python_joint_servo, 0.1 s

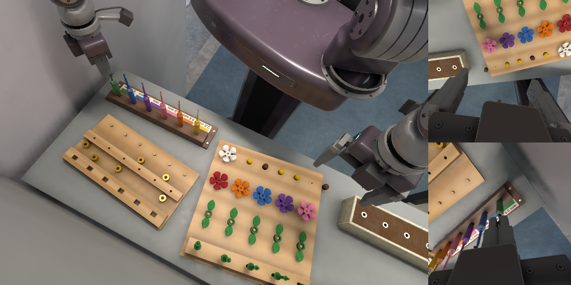R joints 14 11 54 96 0 21 -1, 356 -261 153, -3 1 -100, -22 -98 0, 5. L joints 40 4 15 148 -1 13 -38, 208 313 246, 0 1 -100, 0 -100 -1, 94. Torso joints 806. Base. Camera 499 199 663, -36 -23 -91, -70 71 10
right.servo_j([0.239, 0.197, 0.936, 1.674, -0.002, 0.365, -0.016])
right.gripper.move(0.005)
left.servo_j([0.691, 0.078, 0.259, 2.580, -0.025, 0.223, -0.665])
left.gripper.move(0.094)
torso.move(0.806)
base.move(0.000, 0.000, 0.000)

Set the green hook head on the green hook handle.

right.servo_j([0.238, 0.223, 0.945, 1.658, 0.000, 0.350, -0.017])
right.gripper.move(0.000)
left.servo_j([0.692, 0.077, 0.259, 2.580, -0.026, 0.223, -0.666])
